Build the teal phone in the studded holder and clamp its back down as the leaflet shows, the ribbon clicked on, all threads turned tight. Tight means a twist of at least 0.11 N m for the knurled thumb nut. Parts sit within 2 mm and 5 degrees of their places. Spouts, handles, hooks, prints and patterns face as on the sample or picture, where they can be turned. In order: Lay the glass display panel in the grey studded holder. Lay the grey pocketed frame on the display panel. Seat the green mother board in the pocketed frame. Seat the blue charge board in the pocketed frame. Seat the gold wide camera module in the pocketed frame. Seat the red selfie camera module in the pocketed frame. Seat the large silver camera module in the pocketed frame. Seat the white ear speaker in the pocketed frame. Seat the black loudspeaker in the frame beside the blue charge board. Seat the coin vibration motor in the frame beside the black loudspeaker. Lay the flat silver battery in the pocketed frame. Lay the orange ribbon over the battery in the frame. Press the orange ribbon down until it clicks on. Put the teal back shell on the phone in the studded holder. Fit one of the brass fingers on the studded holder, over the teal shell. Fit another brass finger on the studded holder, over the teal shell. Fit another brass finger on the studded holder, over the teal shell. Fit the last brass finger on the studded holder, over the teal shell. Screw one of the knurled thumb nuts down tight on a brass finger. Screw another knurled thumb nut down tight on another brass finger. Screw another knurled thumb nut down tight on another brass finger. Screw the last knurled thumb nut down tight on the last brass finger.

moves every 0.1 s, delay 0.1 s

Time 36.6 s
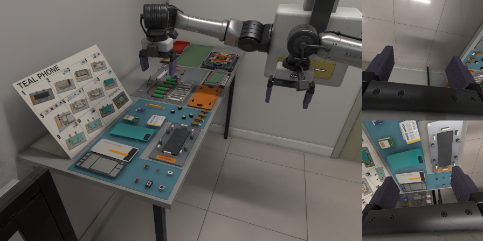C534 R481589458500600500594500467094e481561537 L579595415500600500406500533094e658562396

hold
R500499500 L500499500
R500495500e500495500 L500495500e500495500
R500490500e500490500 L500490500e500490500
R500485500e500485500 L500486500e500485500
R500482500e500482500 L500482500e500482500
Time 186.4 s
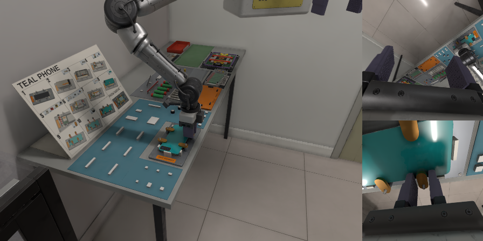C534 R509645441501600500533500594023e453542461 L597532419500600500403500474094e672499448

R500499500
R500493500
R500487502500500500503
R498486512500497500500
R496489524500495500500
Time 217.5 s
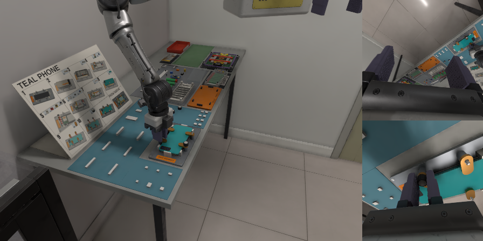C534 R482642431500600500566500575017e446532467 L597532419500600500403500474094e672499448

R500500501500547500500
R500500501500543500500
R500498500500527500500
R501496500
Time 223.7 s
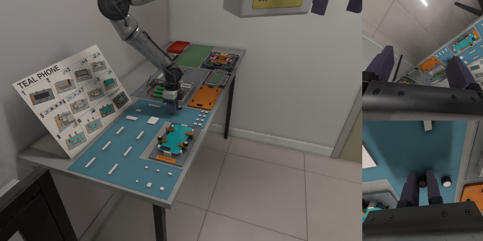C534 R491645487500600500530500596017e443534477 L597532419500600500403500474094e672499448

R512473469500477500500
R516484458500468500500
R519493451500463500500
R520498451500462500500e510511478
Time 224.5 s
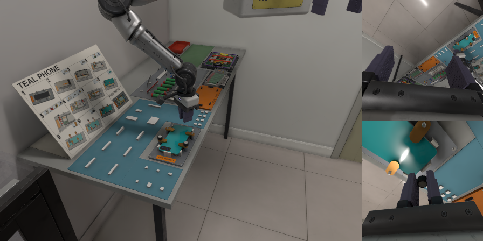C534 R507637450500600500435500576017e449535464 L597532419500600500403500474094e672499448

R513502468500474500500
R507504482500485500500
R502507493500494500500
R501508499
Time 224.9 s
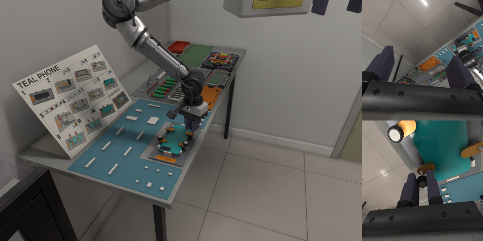C534 R511639440500600500418500557017e453538458 L597532419500600500403500474094e672499448

R500505501
hold
hold
R500500500
hold
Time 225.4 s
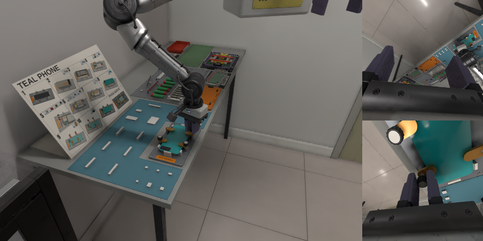C534 R511640440500600500418500557017e453539458 L597532419500600500403500474094e672499448

hold
R500501500
R500503499
R500504499
R500504500
R500504500
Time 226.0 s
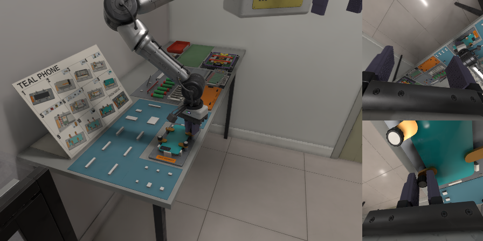C534 R511641440500600500418500557017e454540457 L597532419500600500403500474094e672499448

R500503500
hold
hold
hold
R500501500500521501500
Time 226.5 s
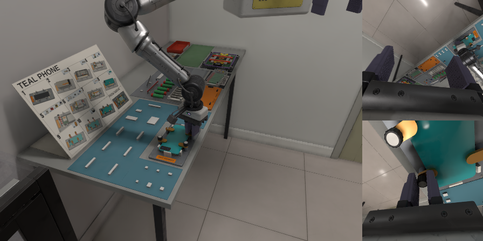C534 R511642440500600500418500557017e454540457 L597532419500600500403500474094e672499448

R500501500500542501500
R500501500500550500500
R500501500500548500510
R500501500500530500503
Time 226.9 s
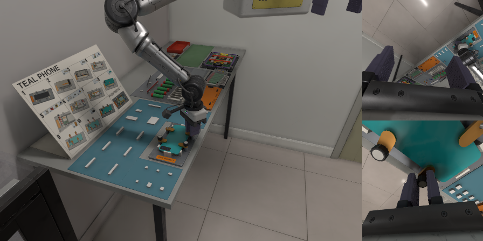C534 R511642440500600500463500593017e453542459 L597532419500600500403500474094e672499448

R499501500500511500500
R494501499
R488501498499501500500
R488500496
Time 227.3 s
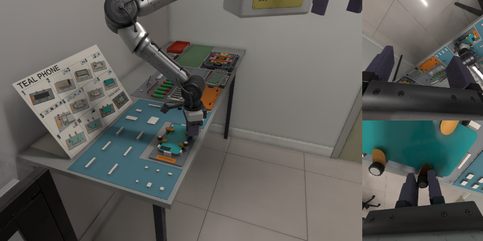C534 R510643440500600500480500598020e452541461 L597532419500600500403500474094e672500448

R496499495
R515499499e507504490
R531500503
R526500506
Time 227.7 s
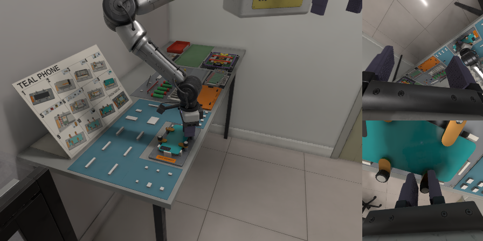C534 R511643440499600500481500598021e454543458 L597532419500600500403500474094e672500448

R508500507
R483500503
R467500497
R474500494
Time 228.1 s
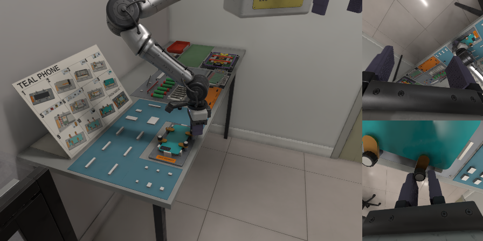C534 R512643441500600499481501598021e453541460 L597532419500600500403500474094e672500448

R493500493
R518500497
R532500503
R526499506
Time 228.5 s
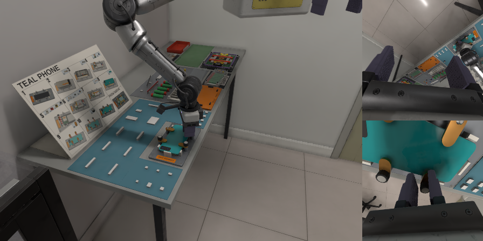C534 R511643440500600500481500598021e454543458 L597532419500600500403500474094e672500448

R507499507
R482500503
R468501497
R474500494
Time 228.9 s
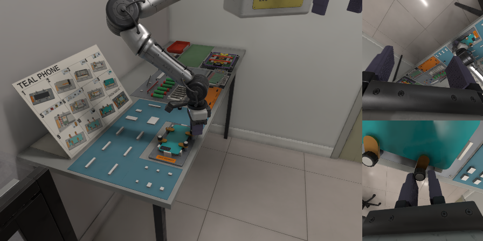C534 R511642440500600499481501598021e452541461 L597532419500600500403500474094e672500448

R493500493
R518500497
R532500503
R526500506
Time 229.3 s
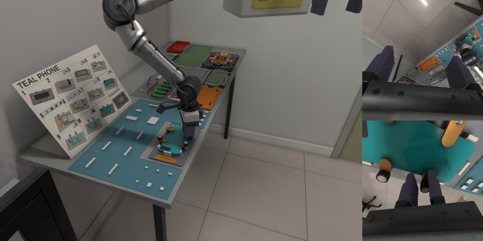C534 R511643440500600500481500598021e454543459 L597532419500600500403500474094e672500448

R508500507
R483500503
R468500497
R473500494
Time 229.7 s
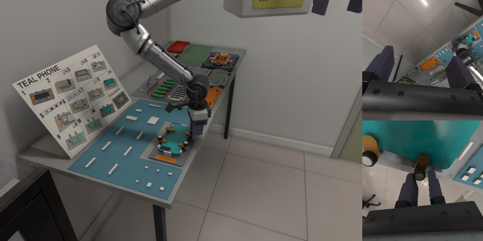C534 R512643441500600499481501598021e452541461 L598532419500600500403500474094e672500448

R492500493
R517500497
R532500503e513512485
R526500506
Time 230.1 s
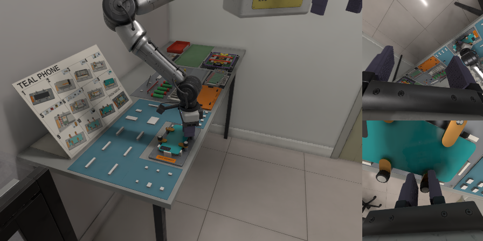C534 R511643440500600500481500598021e454543458 L597532419500600500403500474094e672499448

R507500507
R482500503
R468500497
R474500494
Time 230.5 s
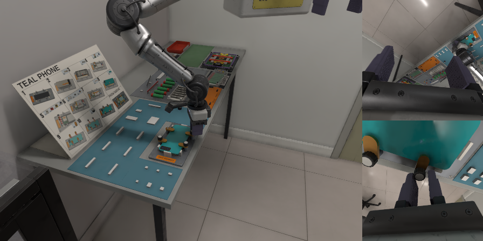C534 R511643441500600499481501598021e453541460 L597532419500600500403500474094e672499448

R492500493
R517500497
R532500503
R526500506
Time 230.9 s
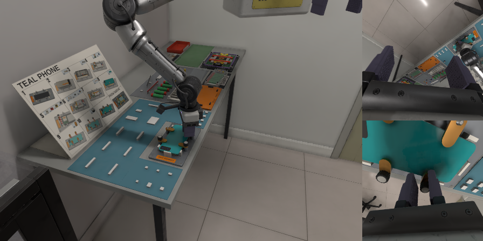C534 R511643440499600500481500598021e454543458 L597532419500600500403500474094e672499448

R508499507
R483500503
R468500497
R474500494
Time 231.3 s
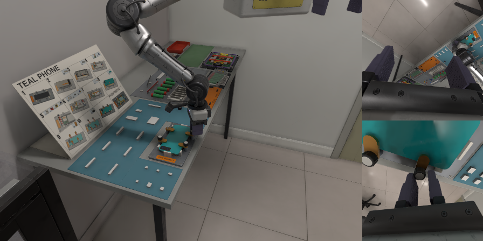C534 R511643441500600499481501598021e452541461 L597532419500600500403500474094e672499448

R492500493
R517500497
R532500503
R527500506
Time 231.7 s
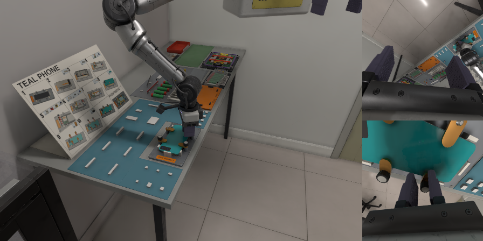C534 R511643440500600500481500598021e454543459 L597532419500600500403500474094e672499448

R508500507
R483500503
R468500497
R475500496
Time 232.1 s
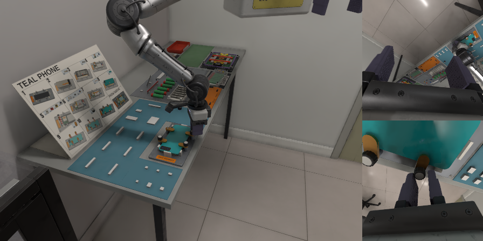C534 R512643441500600499480501598021e452541461 L598532419500600500403500474094e673499448

R494500498
R508500500
R513500501
R509500501
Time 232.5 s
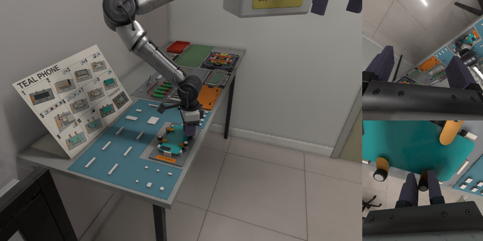C534 R510643440500600500481500598020e453542460 L597532419500600500403500474094e672499448

hold
hold
R500500500500500500487
hold
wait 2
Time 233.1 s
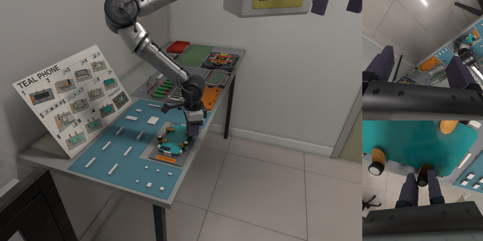C534 R511643440500600500481500598020e453542460 L597532419500600500403500474094e672499448

hold
hold
hold
hold
R500500500500522500500e500499499
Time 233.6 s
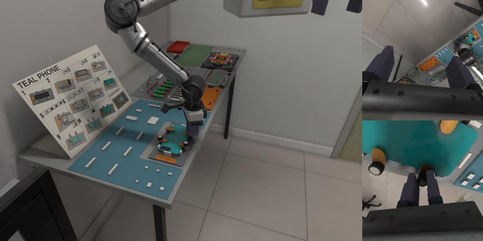C534 R511643440500600500481500598017e453542460 L597532419500600500403500474094e672499448

R500500500500541500500
R500500500500530500500
R499500500500511500500
hold
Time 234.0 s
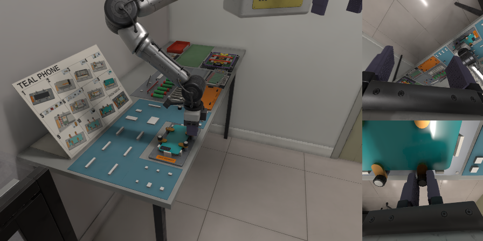C534 R511643440500600500519500598017e453542460 L597532419500600500403500474094e672499448

hold
hold
hold
R500500500500519500500
R500500500500538500500
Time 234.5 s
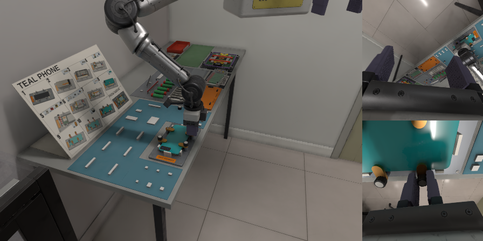C534 R511643440500600500531500595017e453543461 L597532419500600500403500474094e672499448

R500500500500545500500
R500500500500543500500
R500500500500527500500
hold
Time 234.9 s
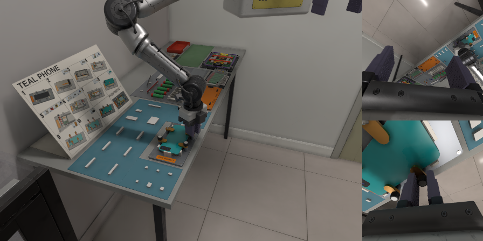C534 R511643440499600500576500564017e453544462 L597532419500600500403500474094e672499448

R500500500500502500500
hold
hold
R500500500500519500500
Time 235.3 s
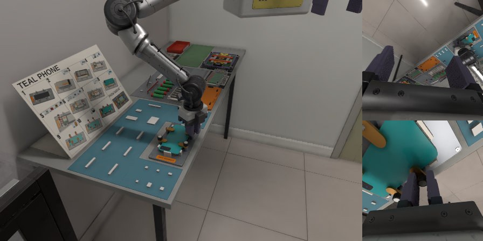C534 R511643440499600500577500563016e453544462 L597532419500600500403500474094e672499448

R500500500500539500500
R500500500499546500500e499501502
R500500500499544500510
R500500500500528499506
